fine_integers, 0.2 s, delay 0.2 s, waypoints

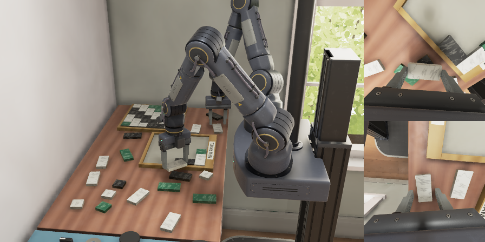R 253 -312 42, 0 0 -100, 99 16 0, 52. L 390 88 67, 0 4 -100, -77 -64 -3, 79. Base. Camera 189 1340 864, 12 -89 -44, -99 -13 -2
25325,-31246,4204,20351,23911,-6,5174,38977,8753,6748,-28096,13129,254,7927,0,0,0

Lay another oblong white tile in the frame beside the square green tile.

25312,-31295,4185,20356,23917,15,5174,36120,-2321,6154,-30646,3375,108,7111,-61,-60,-2
